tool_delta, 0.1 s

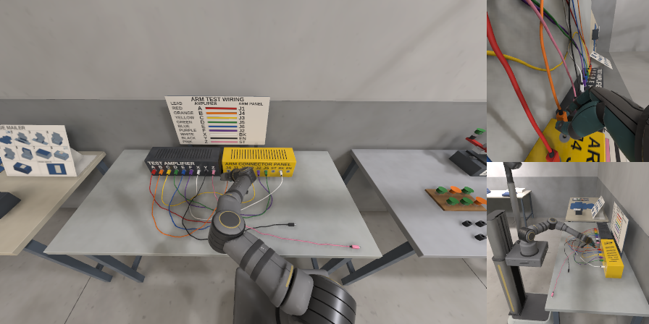R -84 705 601, 1 75 66, -100 0 2, 3, tips 14 28 104, 14 50 105, 6 38 53. Base. Camera 759, 0 70 71, 100 0 0

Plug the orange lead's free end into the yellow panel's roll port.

R497499502498506498497t499509497i501491497m500500500 B500500500
